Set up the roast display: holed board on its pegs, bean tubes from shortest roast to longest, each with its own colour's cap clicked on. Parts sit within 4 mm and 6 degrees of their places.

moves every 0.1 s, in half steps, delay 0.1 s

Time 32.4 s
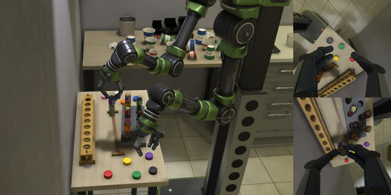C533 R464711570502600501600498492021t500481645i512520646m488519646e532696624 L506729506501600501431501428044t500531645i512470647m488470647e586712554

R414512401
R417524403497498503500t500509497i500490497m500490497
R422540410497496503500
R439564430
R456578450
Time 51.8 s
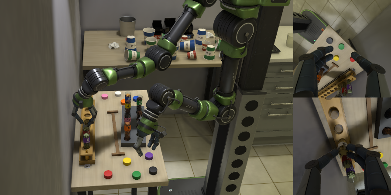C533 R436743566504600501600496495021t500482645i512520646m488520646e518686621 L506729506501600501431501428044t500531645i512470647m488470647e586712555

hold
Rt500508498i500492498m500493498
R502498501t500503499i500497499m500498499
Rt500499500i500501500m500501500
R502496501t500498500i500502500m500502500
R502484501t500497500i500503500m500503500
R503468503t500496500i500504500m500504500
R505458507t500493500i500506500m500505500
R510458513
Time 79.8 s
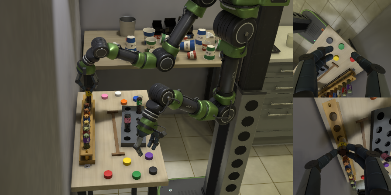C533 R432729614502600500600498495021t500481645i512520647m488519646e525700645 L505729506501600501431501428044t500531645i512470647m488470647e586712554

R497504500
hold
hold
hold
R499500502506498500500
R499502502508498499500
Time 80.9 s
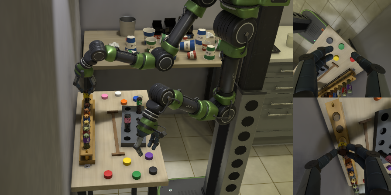C533 R430732614501600504600499495021t500481645i512520647m488519646e524699644 L506729506501600501431501428044t500531645i512470647m488470647e586712554

R502550501
R503548503
R503540503
R503526503
hold
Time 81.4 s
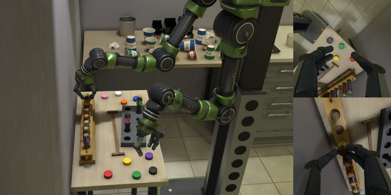C533 R430742614501600504600499495021t500481645i512520647m488519646e526700644 L506729506501600501431501428044t500531645i512470647m488470647e586712554

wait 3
Rt500505499i500495499m500496499
Rt500501500i500499500m500499500
R502496501t500498500i500501500m500502500
R502494501t500497500i500503500m500503500
R502484501t500496500i500504500m500504500
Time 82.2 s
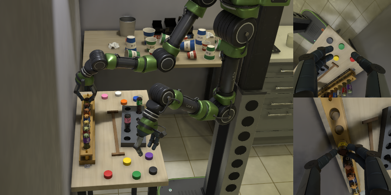C533 R430743614501600504600499495025t500479646i512521647m488521646e526700645 L506729506501600501431501428044t500531645i512470647m488470647e586712554

R503468500t500494500i500506500m500506500
R510452501i500504500m500504500
R521444502
R550450509500502500500
R582460514t500499500
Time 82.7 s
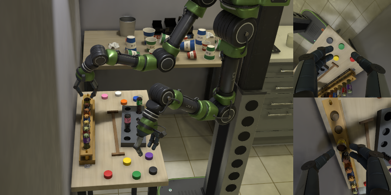C533 R432736614501600504600499495036t500473646i512527647m488526646e526700644 L506729506501600501431501428044t500531645i512470647m488470647e586712554

R608472518498504499500
R625484519498504499500
R632494520497506500500
R635500523497506500500
R635504523497506500500
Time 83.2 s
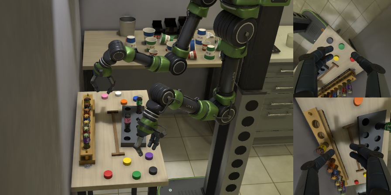C533 R455731617500600502600500492037t500472646i512527647m488526646e541707650 L506728506501600501431501428044t500531645i512470647m488470647e586712554

R635508523498506499500
R634510521498506499500
R632512520498506499500
R625512519
R615514519498504499500
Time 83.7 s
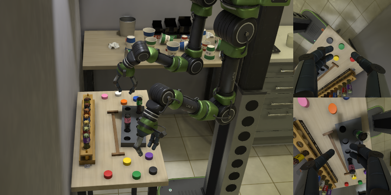C533 R482733621500600501599500488037t500472646i512527647m488526646e564712660 L506728506501600501431501428044t500531645i512470647m488470647e586712554

R589516515
R562516510
R535512506
hold
hold
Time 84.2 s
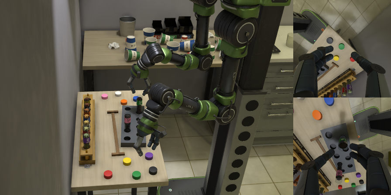C533 R497736624500600500599500487037t500472646i512527647m488526646e578711670 L506728506501600501431501428044t500531645i512470647m488470647e585712554

hold
hold
R503508503
R502520504499500502500
R502536504
R502544501t500504500i500495500m500497501
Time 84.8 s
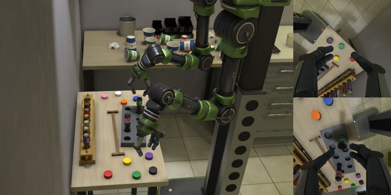C533 R497737624501600500599499487037t500472646i512527647m488526646e579711671 L506728506501600501431501428044t500531645i512470647m488470647e585712554

R502542501t500505500i500494500m500496501
R502534501t500505500m500496500
R502520501t500505500i500494500m500494500
Rt500505500i500494500m500494500
Rt500505500i500494500
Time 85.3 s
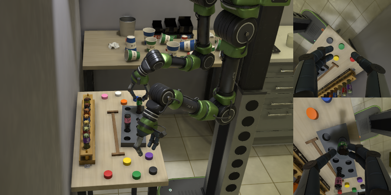C533 R497745624500600500599500487027t500478646i512521647m488522647e581710672 L506729506501600501431501428044t500531645i512470647m488470647e585712554

Rt500501499i500498499m500499499
Rt500506498i500495498m500496498
R503498500t500510496i500492497m500493497
R503484500t500513495i500490496m500491497
R502468501
R493448502t500511496m500491497
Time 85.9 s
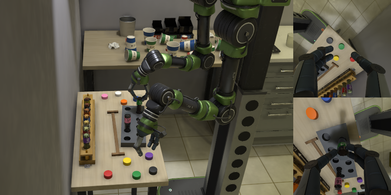C533 R497744624500600500599500487021t500480645i512519647m488519646e581710672 L506729506501600501431501428044t500531645i512470647m488470647e585712554

R477438502
R446438502500498500500
R414446503
R385456505500496500500
R370466505500494500500
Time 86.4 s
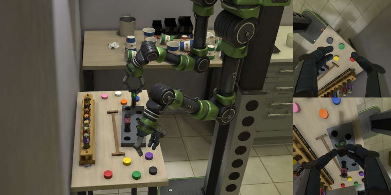C533 R487733624500600500599500488021t500481645i512519646m488519646e573712666 L506728506501600501431501428044t500531645i512470647m488470647e585712554

R364474506500494500500
R361480506500494500500
R361482506500494500500
R361484506500494500500
R361486506500494500500
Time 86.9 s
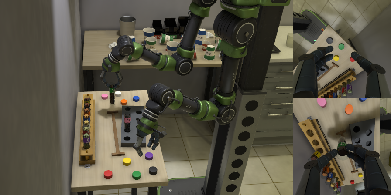C533 R459729625502600500600498492021t500481645i512519646m488519646e550710655 L506729506501600501431501428044t500531645i512470647m488470647e586712554

R364490506
R377494506500496503500
R397500504
R431506504
R461512503499498502500
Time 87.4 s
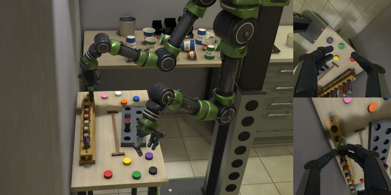C533 R433728626502600500600498495021t500481645i512519646m488519646e528702650 L505729506501600501431501428044t500531645i512470647m488470647e586712554

hold
hold
R500500500
hold
hold
hold
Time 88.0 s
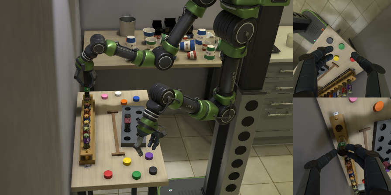C533 R429730626502600500600498496021t500481645i512519646m488519646e525700649 L506728506501600501431501428044t500531645i512470647m488470647e586712555

R502504501
R500512500
R500524500
R502534501
R503548500
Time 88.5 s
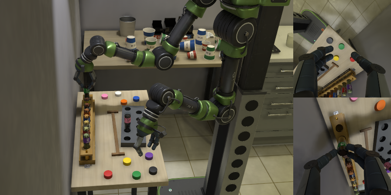C533 R429732626502600500600498496021t500481645i512519646m488519646e525700649 L506728506501600501431501428044t500531645i512470647m488470647e586712554

R503554500500500500500
R503552500
R503542503
R503528503
hold
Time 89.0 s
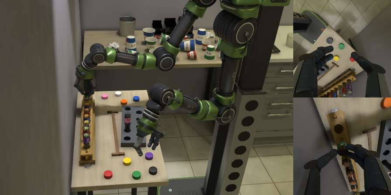C533 R429742626502600500600498496021t500481645i512519646m488519646e527701650 L506729506501600501431501428044t500531645i512470647m488470647e586712554

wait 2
R503498500t500508498i500492498m500493498
Rt500503499i500497499m500498499
Rt500499500i500501500m500501500
R502496501t500498500i500502500m500502500
R502482501t500497500i500503500m500503500
R502468501t500496500i500504500m500504500
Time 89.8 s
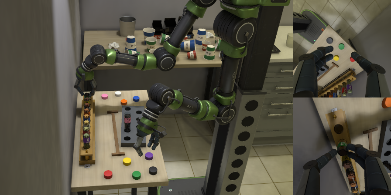C533 R429743626502600500600498496025t500478645i512520647m488521646e527702650 L506729506501600501431501428044t500531645i512470647m488470647e586712554

R508452496t500495500i500506500m500505500
R517444489
R541448470500502500500i500503500
R567458452
R590474434500504500500
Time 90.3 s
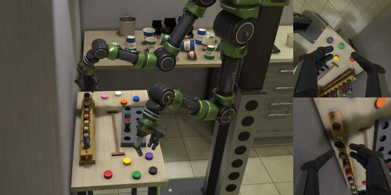C533 R433734623502600500600498495036t500473645i512526647m488526647e527702649 L506729506501600501431501428044t500531645i512470647m488470647e586712554

R602484426500506500500t500499500
R608494421500506500500
R610500420500506500500
R610504420500506500500
R610508420500506500500
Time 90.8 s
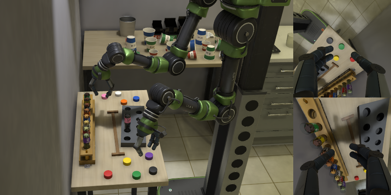C533 R453731607501600500600499492037t500472645i512526647m488526647e539706647 L506728506501600501431501428044t500531645i512470647m488470647e586712554

R610510420500506500500
R608512421500506500500
R603512425
R594514433500504500500
R572514449
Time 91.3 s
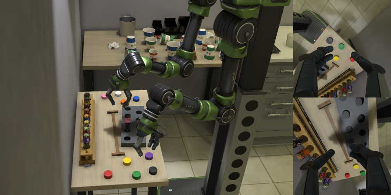C533 R475734591500600500599500488037t500472645i512526647m488526647e550708645 L506729506501600501431501428044t500531645i512470647m488470647e586712554

R551516465
R531512482
hold
hold
hold
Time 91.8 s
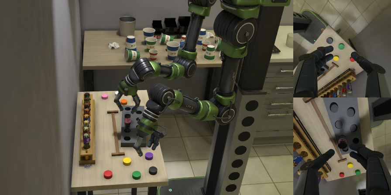C533 R484736584500600500599500487037t500472645i512526647m488526647e553709645 L506729506501600501431501428044t500531645i512470647m488470647e586712554

hold
R500508503
R499520504
R499534504
R500542503t500503500i500495500m500496500
R502540501t500504500m500495500
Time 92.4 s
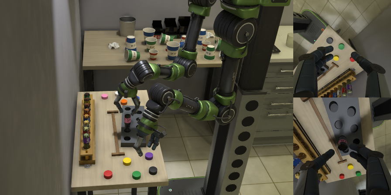C533 R483740585500600500599500487037t500472645i512526647m488526647e554709645 L506729506501600501431501428044t500531645i512470647m488470647e586712554

R503534503i500495500
R503522503t500504500i500495500m500495500
Rt500504500i500495500m500495500
Rt500504500i500495500m500495500
Rt500499500i500498500m500495500
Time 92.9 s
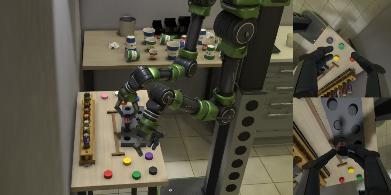C533 R483746585500600500599500487025t500478645i512519647m488519647e555710647 L506729506501600501431501428044t500531645i512470647m488470647e586712554

R502498501t500502499i500497499m500498499
R502496501t500507498i500494498m500496498
R502484501t500512496i500492497m500494497
R502466501t500512496i500492497m500493497
R500438503i500491497m500492498
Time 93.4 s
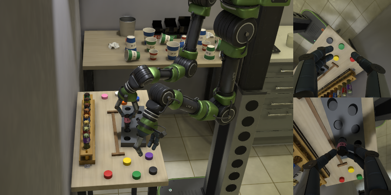C533 R483745585500600500599500487022t500479645i512518647m488518646e555710647 L506729506501600501431501428044t500531645i512470647m488470647e586712554

R498414506
R488396514
R477394525500498500500m500491497
R458412543
R441436560501496498500
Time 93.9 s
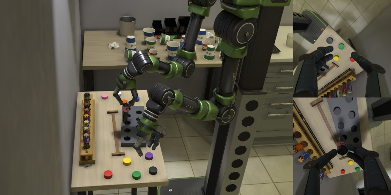C533 R481727587500600500599500487021t500480644i512518647m488518646e551708643 L506729506501600501431501428044t500531645i512470647m488470647e586712554

R424456577
R415464588
R410468591500496500500
R408468593
R407468592500496500500
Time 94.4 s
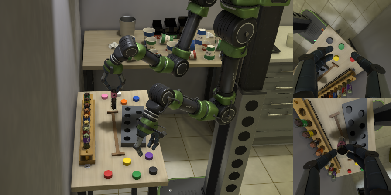C533 R464718603501600500599499490021t500480644i512518647m488518646e543706643 L506729506501600501431501428044t500531645i512470647m488470647e586712554

R408468593500496500500
R407468594
R407468594500496500500
R408468593
R411468590502496501500
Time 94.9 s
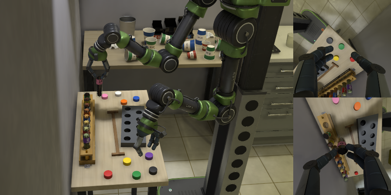C533 R445712621502600500600498492021t500480644i512518647m488518646e530702647 L506729506501600501431501428044t500531645i512470647m488470647e586712554

R420478582
R431494570499498502500
R449528551499498502500
R466562537
R482588521502498501500
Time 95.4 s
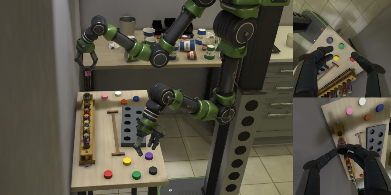C533 R429711636502600500600498494021t500480644i512518647m488518646e519698651 L506729506501600501431501428044t500531645i512470647m488470647e586712554

R492598512502498501500
R499584504
R502564501
R503536500
hold
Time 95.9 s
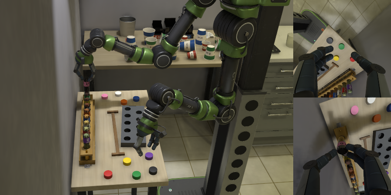C533 R427728638502600501600498495021t500480644i512518647m488518646e524700653 L506728506501600501431501428044t500531645i512470647m488470647e586712555

hold
hold
hold
R504496501500500497500
R504496501501500496500
R504500501
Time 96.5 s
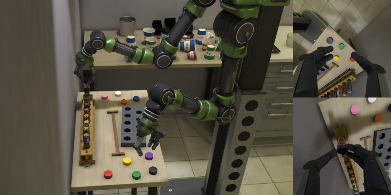C533 R428729638503600501600497495021t500480644i512518647m488518646e524701653 L506728506501600501431501428044t500531645i512470647m488470647e586712554

R503506500
R503520500
R502532501
R502546501
R502552501
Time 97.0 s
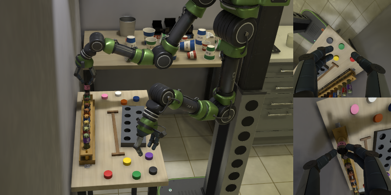C533 R428733638504600501600496495021t500480644i512518647m488518646e524701653 L506728506501600501431501428044t500531645i512470647m488470647e586712554

R502548501
R504540501
R504526501
hold
hold
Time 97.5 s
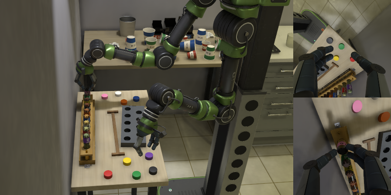C533 R428742638504600501600496495021t500480644i512518646m488518646e526702654 L506728506501600501431501428044t500531645i512470647m488470647e586712554

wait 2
Rt500507499i500493498m500493498
R502500501t500502499i500498499m500498499
Rt500499500i500501500m500501500
R502498501t500498500i500502500m500502500
R502484501t500497500i500503500m500503500
R503466503t500496500i500504500m500504500
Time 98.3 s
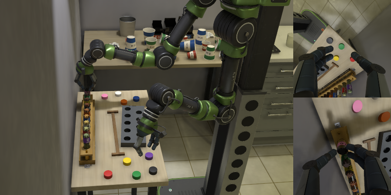C533 R428742638504600501600496495024t500478644i512519647m488520646e526702654 L506729506501600501431501428044t500531645i512470647m488470647e586712554

R508452506t500494500i500507500m500507500
R518452515500502500500t500495501
R538474535500504500500t500495501i500508500m500507500
R560504556500508500500i500505500
R577534573499512502500
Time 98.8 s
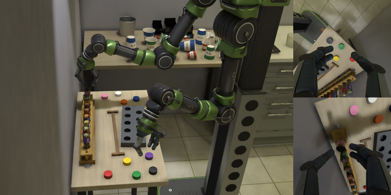C533 R430735640504600501600496494038t500471645i512526647m488527646e527702654 L506729506501600501431501428044t500531645i512470647m488470647e586712554

R586554584500516503500
R591566587500518503500t500499500
R591572587500520503500
R592576586500522503500
R589576583500520503500
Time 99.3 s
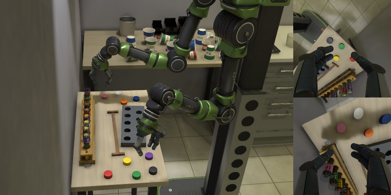C533 R447745656502600500599498484043t500469645i512530647m488530646e547709661 L506728506501600501431501428044t500531645i512470647m488470647e586712554

R585576579500518503500
R577572573500514503500
R562562557500510500500
R543548539500506500500
R524528521
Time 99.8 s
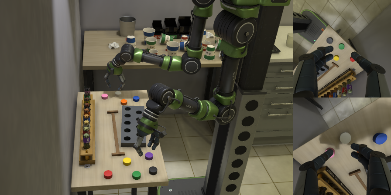C533 R463760672500600500596500472044t500469645i512530647m488530646e566712663 L506728506501600501431501428044t500531645i512470647m488470647e586712554

hold
R506504502
hold
hold
hold
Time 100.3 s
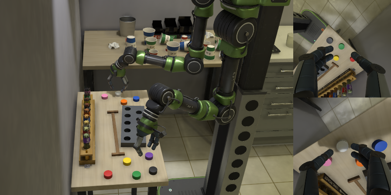C533 R466764675500600500596500471044t500469645i512530647m488530646e568712662 L506728506501600501431501428044t500531645i512470647m488470647e585712554

R502506501
R502516501502500501500
R500528500
R500536500t500504500i500496500m500496500
R502534501t500505500i500495500m500495500
R502528501t500505500i500495500
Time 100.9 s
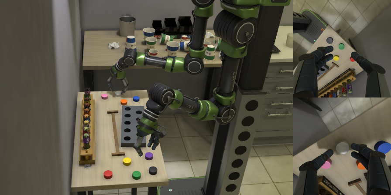C533 R466768675500600500596500470043t500470645i512529647m488529646e569712662 L506728506501600501431501428044t500531645i512470647m488470647e586712554

R502518501t500505500i500495500m500495500
Rt500505500i500495500m500495500
Rt500505500i500495500
Rt500501500i500499500m500499500
Rt500508497i500494498m500495498
R503498500t500515494i500489496m500489496
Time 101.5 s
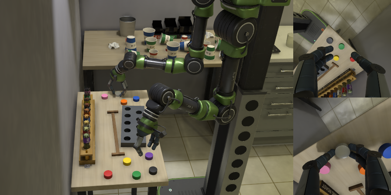C533 R465772675500600500596500471031t500476646i512523647m488523647e568712662 L506728506501600501431501428044t500531645i512470647m488470647e586712554

R503484500t500520492i500484495m500485495
R501466496t500518493
R497440485i500484495
R492420467500498500500
R485410440500496500500
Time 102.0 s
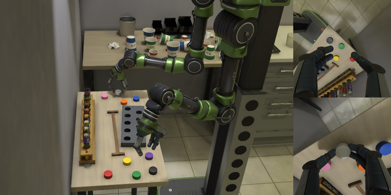C533 R465767674500600500596500471028t500478644i512523647m488523646e569712662 L506728506501600501431501428044t500531645i512470647m488470647e585712554

R479412417500494497500
R476422398500492497500
R471432389500492497500
R470442380498492499500
R468448376498492499500
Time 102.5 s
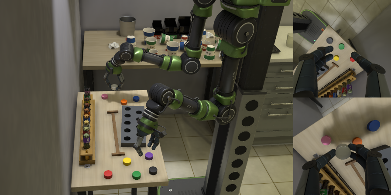C533 R461751658501600501597499475028t500478644i512523647m488523646e562712662 L506728506501600501431501428044t500531645i512470647m488470647e585712554

R470454375498492499500
R470460375498490499500
R468464374498490499500
R467466372498490499500
R468468371498490499500
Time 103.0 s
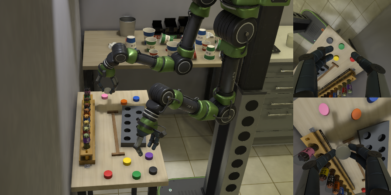C533 R454742632502600501598498481028t500478644i512523647m488523646e549710656 L506728506501600501431501428044t500531645i512470647m488470647e586712554

R468470371498490499500
R468472371498490499500
R468474371498490499500
R468474371498490499500
R468476371498492499500
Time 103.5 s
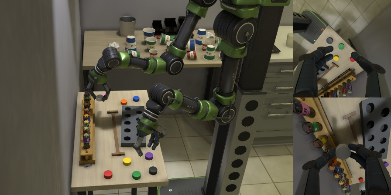C533 R447736605503600501599497488028t500478644i512523647m488523646e535704644 L506729506501600501431501428044t500531645i512470647m488470647e586712554

R468478371498492499500
R468482371498492499500
R470488378
R472494390499494502500
R479504417
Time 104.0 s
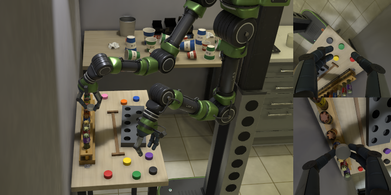C533 R440732578505600501600495493028t500478644i512523647m488523646e523693628 L506729506501600501431501428044t500531645i512470647m488470647e586712554

R487512444
R495510472
hold
hold
R503500503
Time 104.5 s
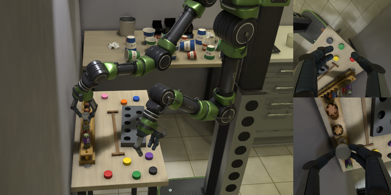C533 R437734566504600501600496495028t500478644i512523647m488523646e518686620 L506729506501600501431501428044t500531645i512470647m488470647e586712555

hold
hold
R502500504
R502502507
R502506507
R503508505
